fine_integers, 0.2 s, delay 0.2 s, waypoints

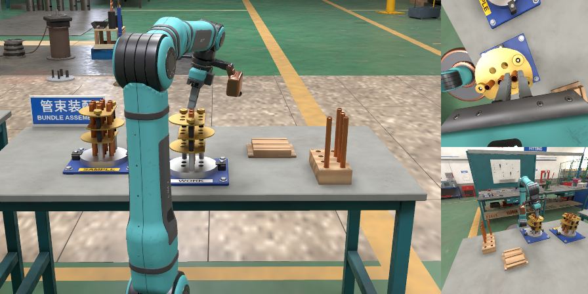R 532 -241 221, 12 21 -97, 87 -49 0, 15. Base. Camera -1176 277 680, 89 -32 -32, -34 -94 0
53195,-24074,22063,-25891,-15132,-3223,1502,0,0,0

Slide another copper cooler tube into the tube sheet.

53213,-24051,20634,-25904,-15141,-3201,2,17,22,6
